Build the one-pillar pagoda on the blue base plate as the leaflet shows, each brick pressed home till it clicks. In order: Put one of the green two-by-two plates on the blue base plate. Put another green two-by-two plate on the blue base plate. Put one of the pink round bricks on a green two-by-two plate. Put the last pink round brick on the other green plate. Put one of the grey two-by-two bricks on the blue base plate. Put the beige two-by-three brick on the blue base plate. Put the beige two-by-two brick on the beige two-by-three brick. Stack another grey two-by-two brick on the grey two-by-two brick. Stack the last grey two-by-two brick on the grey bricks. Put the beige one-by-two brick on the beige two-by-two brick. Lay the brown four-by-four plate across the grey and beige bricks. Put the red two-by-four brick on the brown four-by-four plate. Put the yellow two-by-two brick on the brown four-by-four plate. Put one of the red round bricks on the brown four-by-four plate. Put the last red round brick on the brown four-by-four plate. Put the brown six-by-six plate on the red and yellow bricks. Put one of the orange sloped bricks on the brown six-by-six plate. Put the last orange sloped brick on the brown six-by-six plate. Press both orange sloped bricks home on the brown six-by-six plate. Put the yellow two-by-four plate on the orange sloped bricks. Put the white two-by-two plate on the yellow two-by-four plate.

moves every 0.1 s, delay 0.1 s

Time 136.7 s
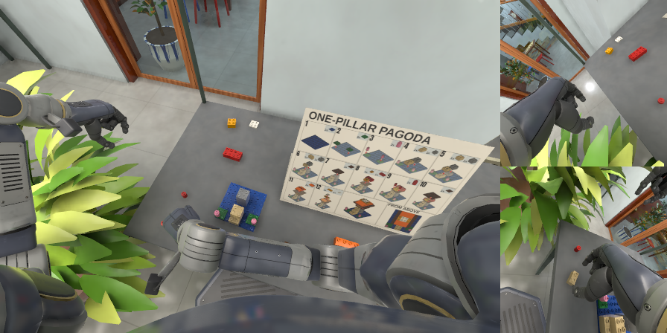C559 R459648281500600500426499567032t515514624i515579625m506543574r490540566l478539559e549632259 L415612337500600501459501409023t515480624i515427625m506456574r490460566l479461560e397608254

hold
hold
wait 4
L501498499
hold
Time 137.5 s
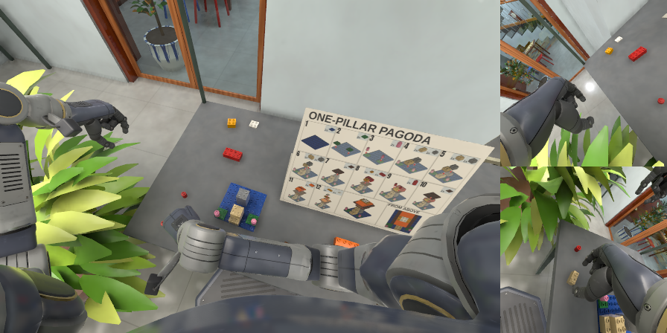C559 R459648281500600500426500567032t515514624i515579625m506543574r490540566l478539559e549632260 L415612337500600501459501409023t515480624i515427625m506456574r490460566l479461560e397608254

hold
hold
hold
Re500499509
Re501498516
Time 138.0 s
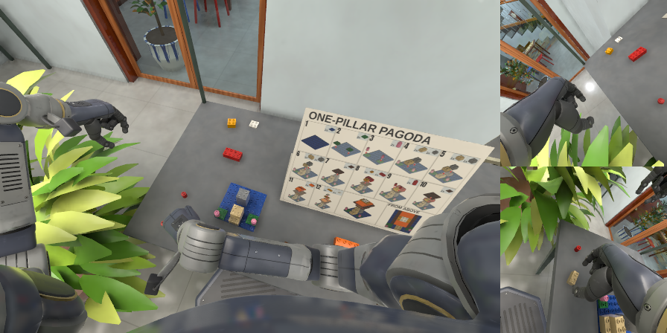C559 R459648281500600500426500567032t515514624i515579625m506543574r490540566l478539559e549632260 L415611337500600501459501409023t515480624i515427625m506456574r490460566l479461560e397608254

Re501496518
Re501495520
Re501494523
Re501493525
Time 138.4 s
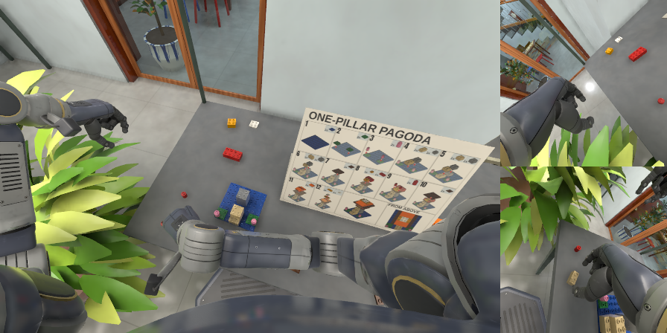C559 R459648281500600500426500567032t515514624i515579625m506543574r490540566l478539559e550630267 L415611337500600501459501409023t515480624i515427625m506456574r490460566l479461560e397608254

Re500490528
Re499487532
Re498485534
Re497482535
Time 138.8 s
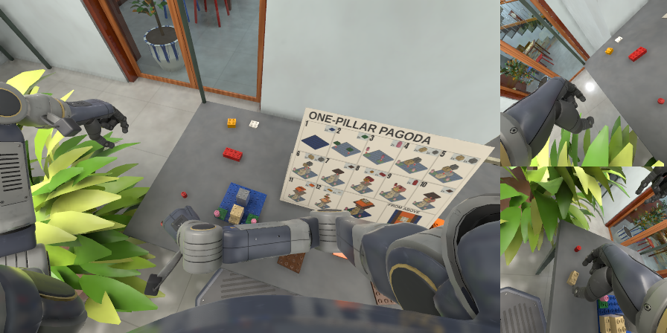C559 R459648281500600500426500567032t515514624i515579625m506543574r490540566l478539559e550626279 L415611337500600501459501409023t515480624i515427625m506456574r490460566l479461560e397608254

Re495479535
Re495480530
R501500499 L502499499
hold
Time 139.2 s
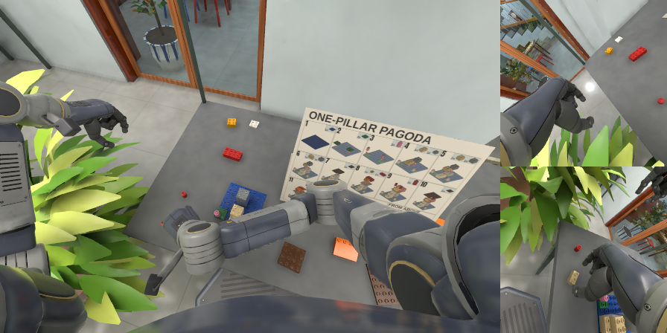C559 R459648281500600500426500567032t515514624i515579625m506543574r490540566l478539559e549618293 L415611337500600501459501409023t515480624i515427625m506456574r490460566l479461560e397608254

hold
hold
hold
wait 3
R501507500500502500500t500507500i500495500
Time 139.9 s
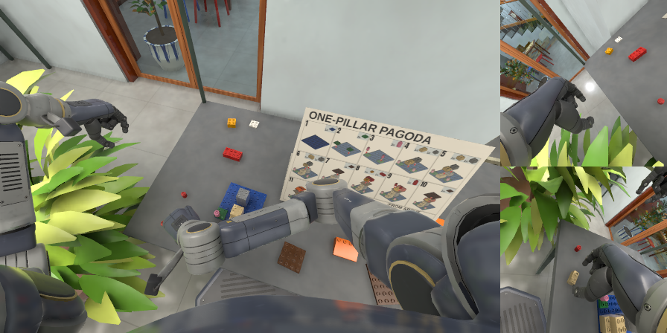C559 R459648281500600500426500567032t515514624i515579625m506543574r490540566l478539559e549617294 L415611337500600501459501409023t515480624i515427625m506456574r490460566l479461560e397608254

R500515500e502501497
R500516500500501500500t500506500i500495500
R501513499t500504500i500495500
R501509499t500504500i500495500
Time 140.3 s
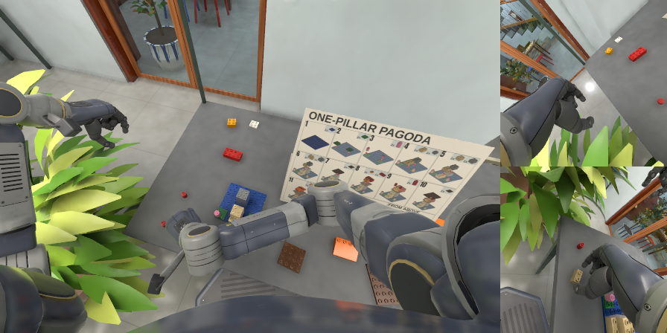C559 R459655281500600500427500568022t515522625i515573625m506543574r490540566l478539559e550619292 L415611337500600501459501409023t515480624i515427625m506456574r490460566l479461560e397608254

R501505500t500504500i500495500
R501503500t500504500i500494500
R501501499t500505500i500494500
Rt500503499i500497499
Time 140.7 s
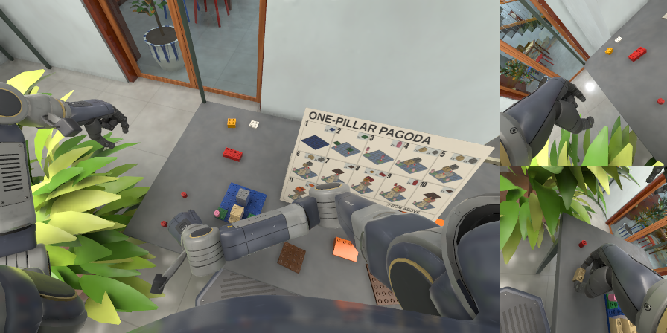C559 R459656281500600500427500568016t515525625i515569626m506543574r490540566l478539559e551619292 L415611337500600501459501409023t515480624i515427625m506456574r490460566l479461560e397608254

Rt500510497i501490497m500500498r500500498l501500499
Rt501517495i503483495m500500497r500500497l501500497
Rt502519494i503481494m500500497
Rt502519495m500500497r500500497l501500497
Rm500500497r500500497
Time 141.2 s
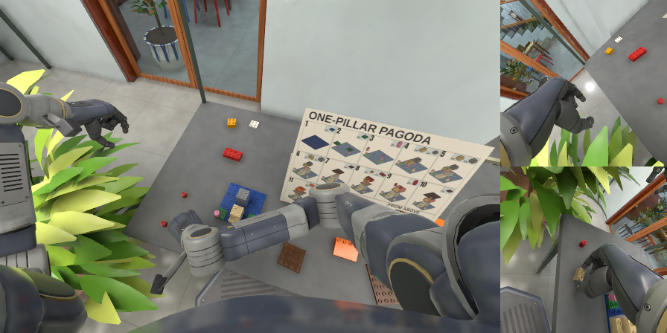C559 R459656281500600500427500568014t515527624i515568625m507544571r490540563l479539556e551619292 L415611337500600501459501409023t515480624i515427625m506456574r490460566l479461560e397608254

Rm500500497l500501498
Rm500500497r500500497l500500498
hold
Rm500500497r500501497l500501498
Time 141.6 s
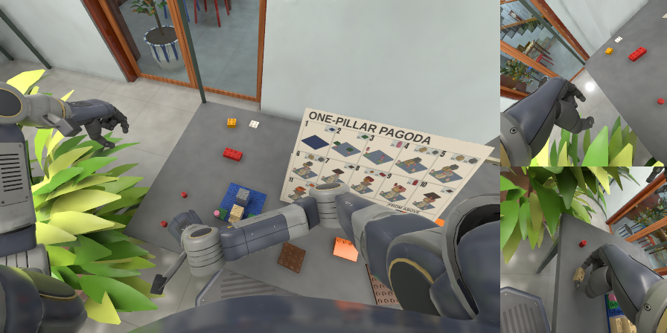C559 R459656281500600500427500568014t515527624i515567625m507544567r490540560l479540554e551619292 L415611337500600501459501409023t515480624i515427625m506456574r490460566l479461560e397608254

R501498500
R501494499m500500497
R503487501m500501498r499501499l500501499
R512478509500497500500
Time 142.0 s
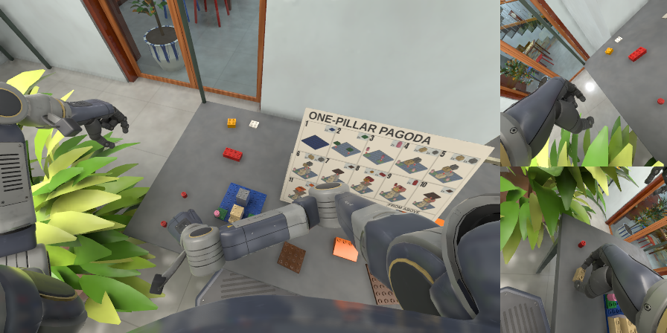C559 R459655281500600500427500568014t515527624i515567625m507544564r490541557l479541552e551619292 L415611337500600501459501409023t515480624i515427625m506456574r490460566l479461560e397608254

R524471519500493500500e526489515
R538466527500488500500m500501499r500501499e545482519
R549465531500485500500e560477516
R554475528500484500500e569474505
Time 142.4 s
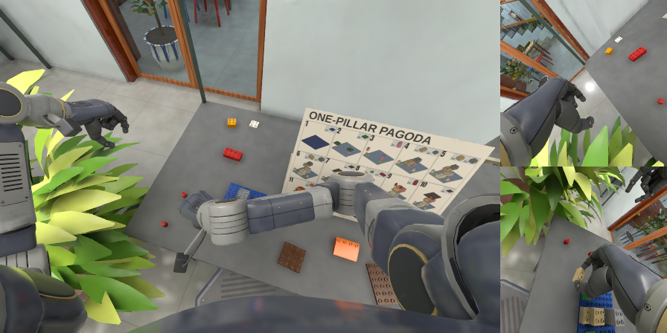C559 R471641291500600500419500558015t515527624i515567625m507545563r490542556l478541551e562614297 L415611337500600501459501409023t515480624i515427625m506456574r490460566l479461560e397608254

R553489523500484499500e571472494
R544503516500487499500e560475487
R533513510499490500500
R518515505
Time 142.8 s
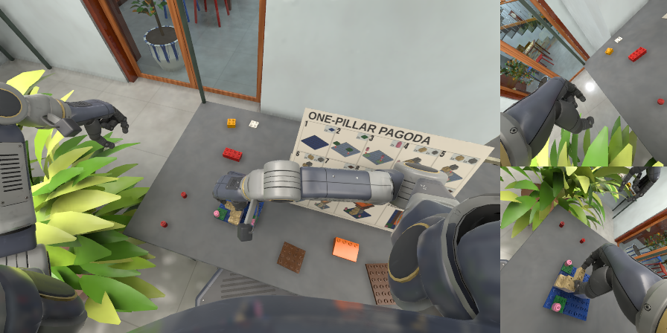C559 R492640300500600500408500538015t515527624i515567625m507545563r490542556l478541551e594601294 L415611337500600501459501409023t515480624i515427625m506456574r490460566l479461560e396608254

R506511502
hold
R500501500
hold
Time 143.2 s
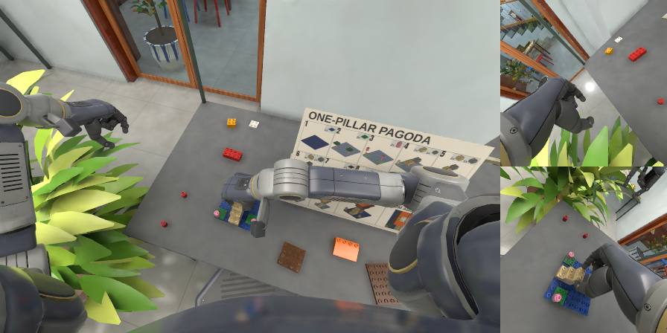C559 R494643300500600499407500537015t515527624i515567625m507545563r490542556l478541551e597601292 L415611337500600501459501409023t515480624i515427625m506456574r490460566l479461560e397608254

hold
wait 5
R500501500501499500500t503523493i504477493r500501499
R499503500t503524492i504476492
R499503500
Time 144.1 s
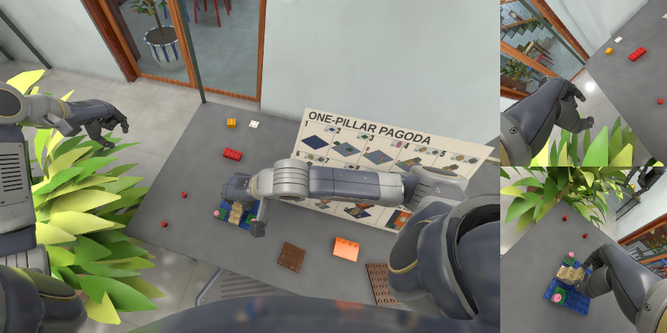C559 R494643301500600500407500537015t515527624i516567625m507545563r490543556l478541551e596601292 L415611337499600501459501409023t515480624i515427625m506456574r490460566l479461560e397608254

R500502499
R501501498
R502501499
R501501500
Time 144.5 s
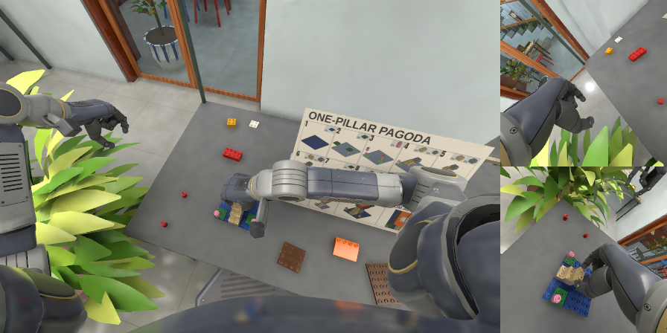C559 R494644301500600500407500537014t516527624i516567625m507545563r490543556l478541551e596602292 L415611337500600501459501409023t515480624i515427625m506456574r490460566l479461560e397608254

R500500501
R499500500
R498501499
R499500497
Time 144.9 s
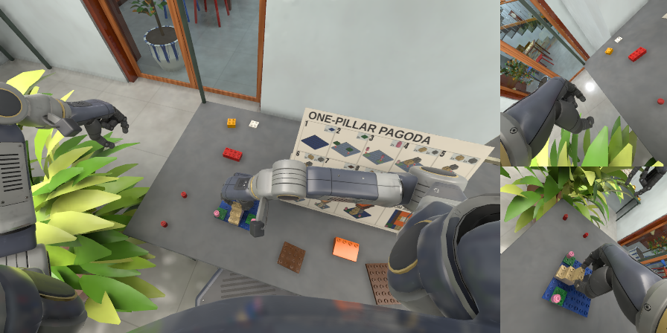C559 R493644301500600500407500537014t516527624i516567625m507545563r490543556l478541551e596602292 L415611337499600501459501409023t515480624i515427625m506456574r490460566l479461560e397608254

R501500496
R503500498
R503500500
R502500501
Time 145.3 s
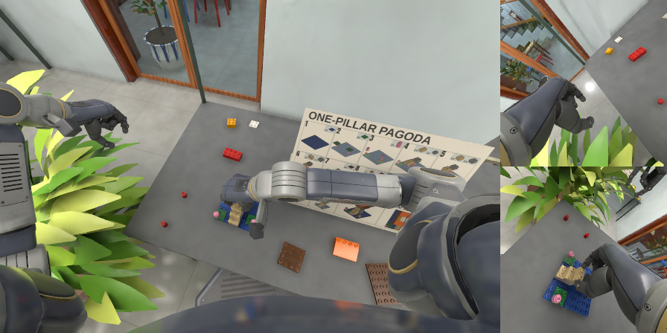C559 R493644301500600500407500537014t516527624i516567625m507545563r490543556l478541551e596602292 L415611337500600501459501409023t515480624i515427625m506456574r490460566l479461560e397608254

R500501501
R500502501
R501504500
R502505499
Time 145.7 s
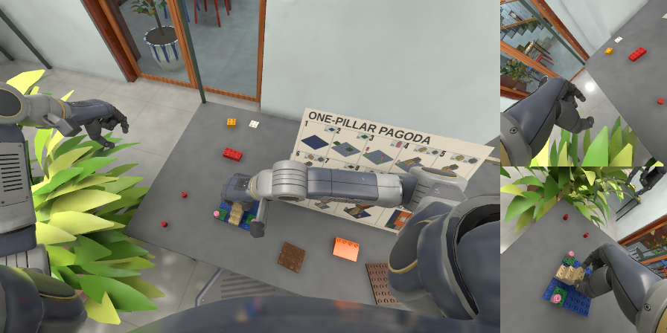C559 R494644301500600500407500537014t516527624i516567625m507545563r490543556l478541551e596602292 L415611337499600501459501409023t515480624i515427625m506456574r490460566l479461560e396608254

R502506500
R502505500
hold
hold
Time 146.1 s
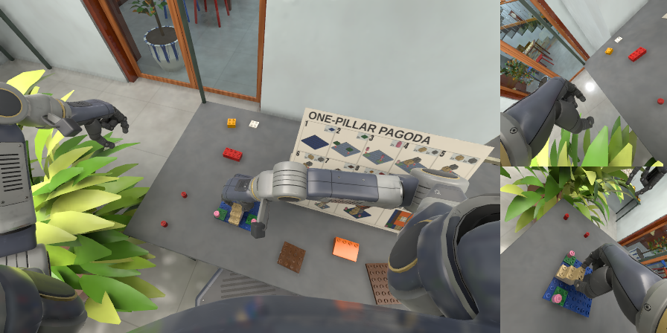C559 R494645301499600500407499536014t516527624i516567625m507545563r490543556l478541551e597602291 L415611337499600501459501409023t515480624i515427625m506456574r490460566l479461560e397608254

R501503500
R501502500
R501501500
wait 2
Lt500501500i500498500
